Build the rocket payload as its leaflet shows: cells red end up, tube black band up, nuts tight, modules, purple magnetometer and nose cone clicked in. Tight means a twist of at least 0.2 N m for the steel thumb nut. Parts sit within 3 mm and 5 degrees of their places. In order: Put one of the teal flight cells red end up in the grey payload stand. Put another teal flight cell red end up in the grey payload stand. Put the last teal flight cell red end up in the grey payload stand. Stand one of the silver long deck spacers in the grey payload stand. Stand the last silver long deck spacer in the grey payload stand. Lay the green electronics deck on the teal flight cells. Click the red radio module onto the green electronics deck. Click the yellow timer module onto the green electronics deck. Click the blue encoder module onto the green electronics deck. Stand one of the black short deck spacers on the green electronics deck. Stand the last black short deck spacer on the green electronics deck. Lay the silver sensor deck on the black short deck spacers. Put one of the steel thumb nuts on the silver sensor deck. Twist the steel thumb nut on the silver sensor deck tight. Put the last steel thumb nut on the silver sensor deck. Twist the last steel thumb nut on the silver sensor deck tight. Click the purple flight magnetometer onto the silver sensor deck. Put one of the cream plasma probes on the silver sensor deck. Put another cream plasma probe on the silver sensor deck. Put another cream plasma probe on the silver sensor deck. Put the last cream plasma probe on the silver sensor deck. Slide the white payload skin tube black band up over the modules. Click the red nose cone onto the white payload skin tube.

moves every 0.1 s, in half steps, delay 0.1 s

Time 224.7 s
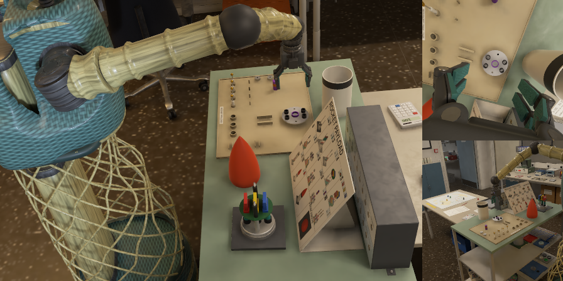C541 R541791648499600499600501498096e499672553

R504584502e510556515
R503590498502498499500
R502582496
R500558497
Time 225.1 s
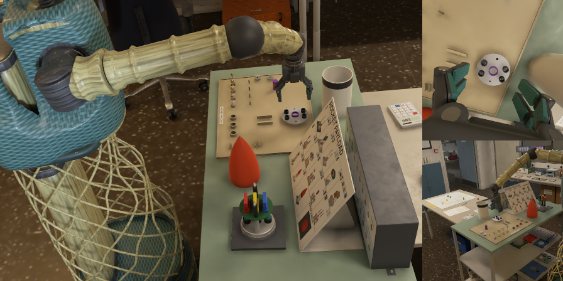C541 R541809649499600500600501499096e501684558

R500534500
R500518500
R499510498
hold
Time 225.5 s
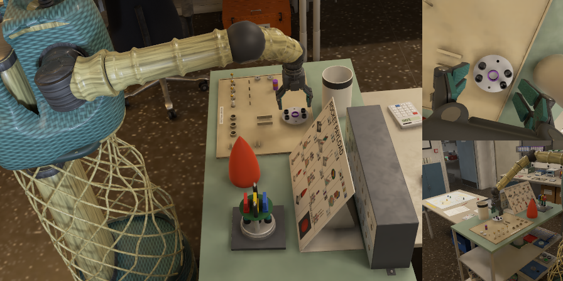C541 R541814649500600500600500499096e501687559

R500502500
R500500500
Re500502497
hold
hold
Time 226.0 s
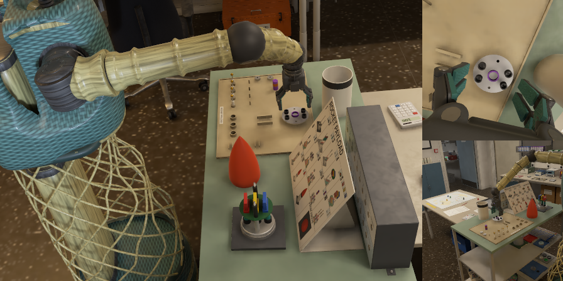C541 R541815648500600500600500499096e501687559

hold
hold
hold
R502510499
R502522499
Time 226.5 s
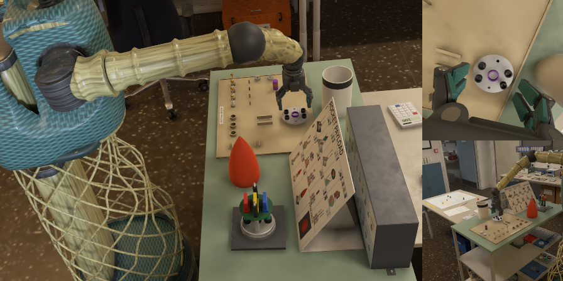C541 R541815648500600500600500499096e501687559

R502536499e501528502
R502542499500502500500e502532509
R502534499e501524507
R500520500e500512503
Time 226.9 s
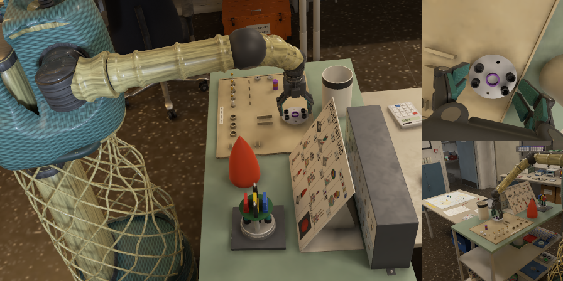C541 R542824648499600500600501498096e501693560

R498510501e500508500
R498506501
R500504500
hold
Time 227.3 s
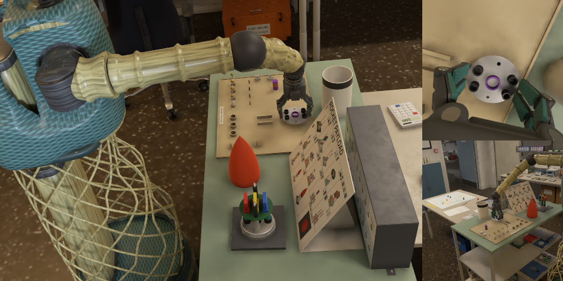C541 R542825648500600500600500498096e501695561

hold
hold
R500498500499500498460
R500500500499500498460
R498500501500500500460
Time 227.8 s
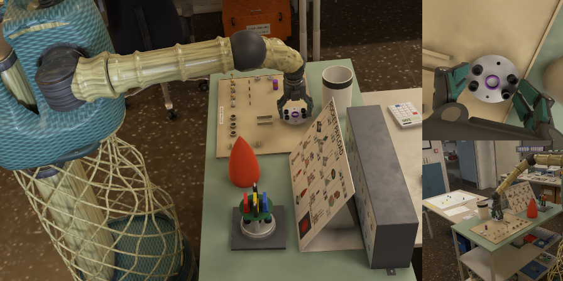C541 R542825648500600500600500498084e501694561

R498500501500500500460
R500500500500500500490
R500500500500500500490
R500500500500500500490
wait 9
R500486500
R500466500
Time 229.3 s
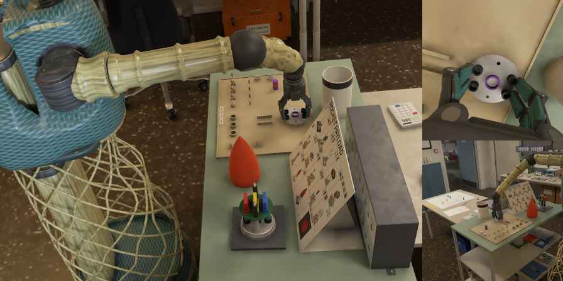C541 R542825648500600500600500498084e501694561

R500434500e498456481
R497410500e497444477
R500392500e495434474
R500392500e491432476
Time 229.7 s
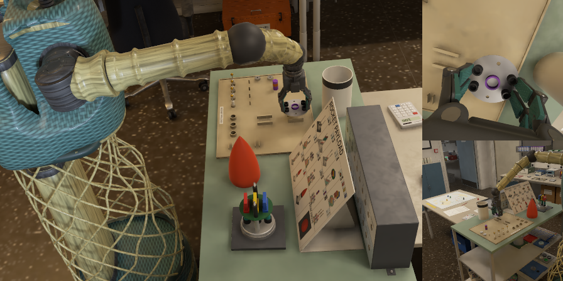C541 R542810648501600500600499498084e501682556

R499408498e491442479
R497428490e492454473
R487442464
R481450434
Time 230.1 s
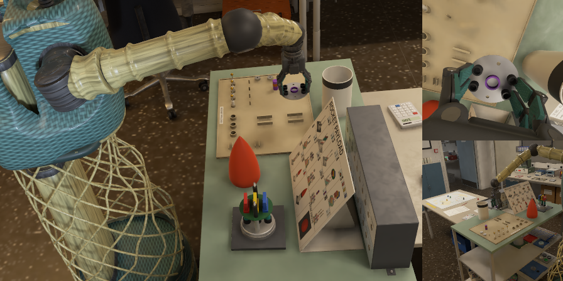C541 R541791646501600500600499498084e499670550

R472460410e483454411
R466466399e480460401
R465472395500502503500e476464399
R465476395e473466404
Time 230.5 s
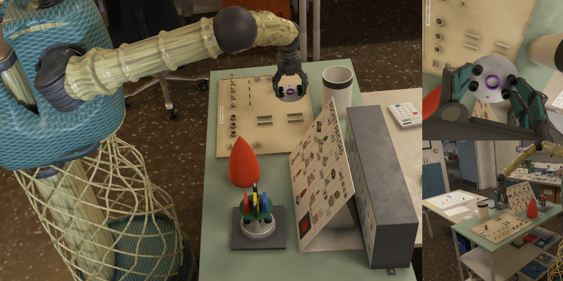C541 R535783627501600500600499498084e494660530

R464480396e469470402
R464482393e464474403
R464484393e460478401
R464486393e456484400
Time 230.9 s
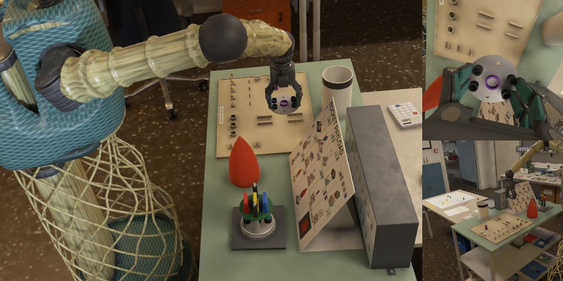C541 R527779604501600500600499498084e486654508

R464486393498502501500e453486402
R464488393e449490403
R464490393e444494404
R464492393e439500403
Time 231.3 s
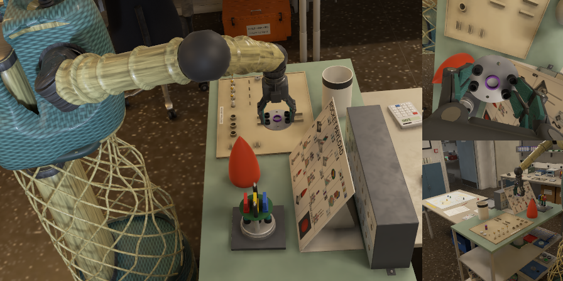C541 R520776581501600500600499497084e475652487

R466494392498502501500e434504404
R466496392e430508405
R464496393e426514406
R462498395e420518408
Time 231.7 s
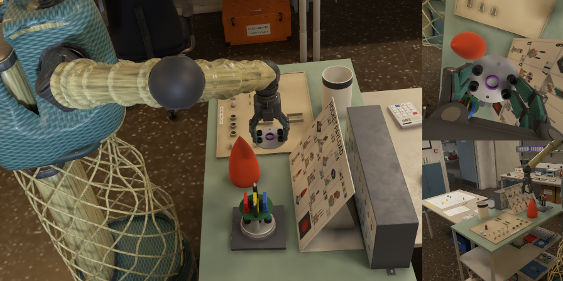C541 R512775558501600500600499496084e459654466

R464502393e415528409
R464504393498502501500e409534411
R464508393e406546414
R466512396e404556418
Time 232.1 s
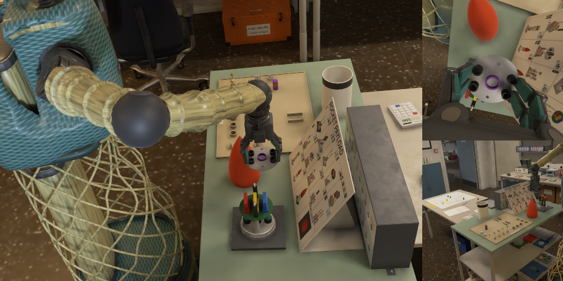C541 R504775532500600500600500495084e439662446

R471522408
R474530429
R485530458
R495524484
